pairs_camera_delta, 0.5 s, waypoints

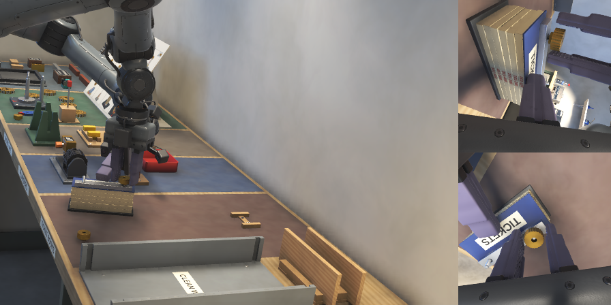R -221 52 1480, -15 95 28, 95 21 -22, 31. L -273 49 1520, -29 54 -79, 6 -82 -58, 0. Base. Camera 577, 15 -95 -28

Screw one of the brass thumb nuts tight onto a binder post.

R: position x=-1 y=+0 z=+0 rotation rx=+9.4 ry=-60.1 rz=-17.1 | L: position x=-1 y=+3 z=+2 rotation rx=+0.6 ry=-0.1 rz=+0.0 | base forward=+0 left=+0 turn_left=+0.0
